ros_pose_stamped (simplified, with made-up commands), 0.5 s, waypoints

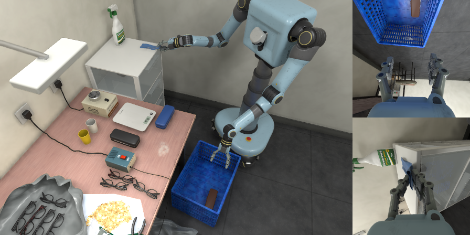R 540 -499 896, 63 -67 -39, -27 27 -92, 3. L 521 310 511, 39 27 -88, -61 80 -3, 82. Camera 1113 885 1840, -30 -59 -75, -89 46 -1
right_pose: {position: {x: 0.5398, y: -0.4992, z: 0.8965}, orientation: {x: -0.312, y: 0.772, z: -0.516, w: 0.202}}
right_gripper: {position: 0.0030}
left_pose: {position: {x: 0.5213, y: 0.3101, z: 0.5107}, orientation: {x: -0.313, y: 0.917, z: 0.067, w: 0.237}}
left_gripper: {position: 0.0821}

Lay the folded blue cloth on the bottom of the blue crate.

right_pose: {position: {x: 0.5665, y: -0.5044, z: 1.0040}, orientation: {x: -0.447, y: 0.747, z: -0.425, w: 0.250}}
right_gripper: {position: 0.0002}
left_pose: {position: {x: 0.5302, y: 0.2871, z: 0.6332}, orientation: {x: -0.232, y: 0.915, z: -0.071, w: 0.324}}
left_gripper: {position: 0.0683}
